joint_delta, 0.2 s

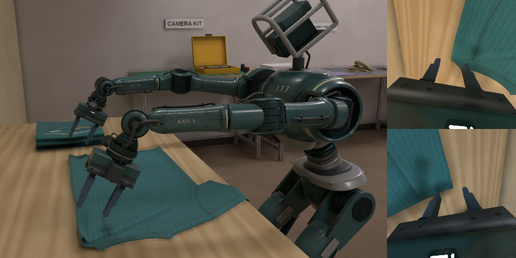R joints 97 28 -101 40 -86 61 -77, 732 -316 887, 50 1 -87, 87 -1 50, 53. L joints 98 27 -104 39 96 -60 -77, 734 312 887, 49 1 -87, -87 1 -49, 52. Torso joints 258. Base. Camera 784 1180 1269, -30 -92 -24, -95 31 -1

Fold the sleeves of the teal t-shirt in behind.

R522507487517516535505500 L516508504513507460498500 T502 B500500500
